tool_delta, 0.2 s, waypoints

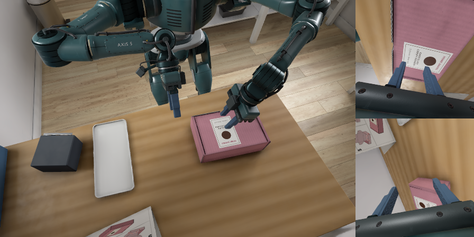R -12 557 351, 14 74 -66, -16 67 72, 78. L 161 603 340, -32 95 -5, 19 1 -98, 40. Base. Camera 724, 0 87 50, 100 1 0

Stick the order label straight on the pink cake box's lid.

R500500500500500500502 L524504458500500500540 B500500500
